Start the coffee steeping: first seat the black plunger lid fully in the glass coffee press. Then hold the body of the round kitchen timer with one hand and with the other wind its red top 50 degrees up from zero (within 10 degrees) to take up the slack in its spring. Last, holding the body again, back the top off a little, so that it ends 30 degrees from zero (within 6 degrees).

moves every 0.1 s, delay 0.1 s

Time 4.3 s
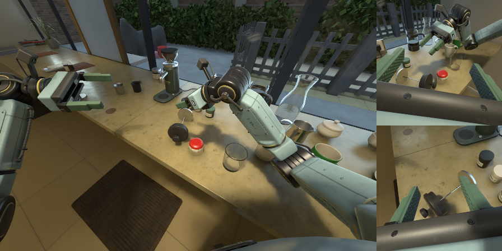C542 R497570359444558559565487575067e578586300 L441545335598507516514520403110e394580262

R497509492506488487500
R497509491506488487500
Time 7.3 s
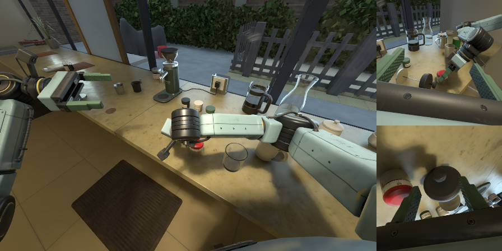C542 R489599339483580557409465523064e572566313 L441544335598507516514520403110e394580262

hold
hold
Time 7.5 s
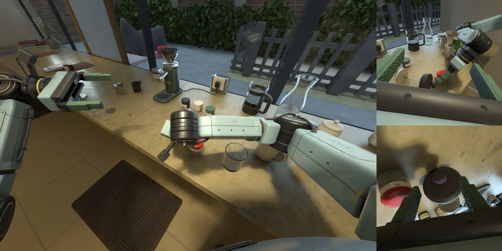C542 R489600340484580558408466522064e571567313 L441545335598507516514520403110e394580262

hold
R500502502500499500500
R499506505500499500494
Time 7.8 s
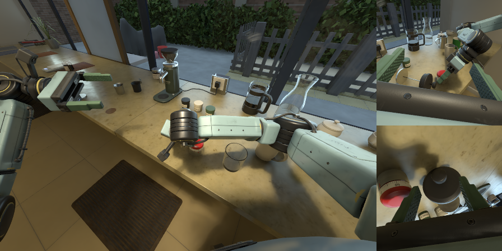C542 R489600340484580558409466522064e571567313 L441545335598507516514520403110e394580262

R498511508
R497514511499500501491
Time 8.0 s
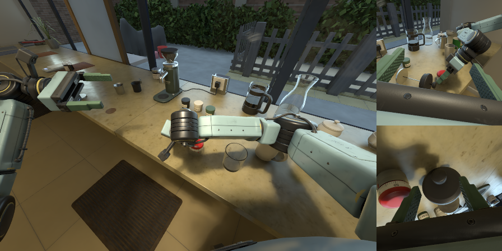C542 R488601341483580557408466521062e571568313 L441545335598507516514520403110e394580262

R496516512
R497516512500500500495
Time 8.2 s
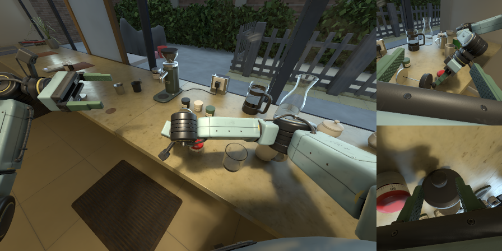C542 R488604343483580557408466521053e571568312 L441545335598507516514520403110e394580262

R497514511
R497512509
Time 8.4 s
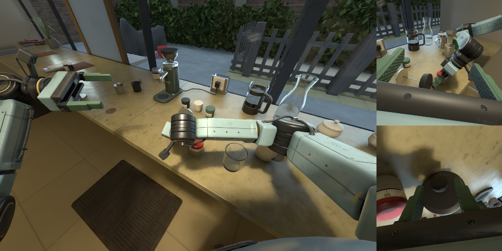C542 R487608346483580557408466521048e571569312 L441545335598507516514520403110e394580262

R498509506
R499505503
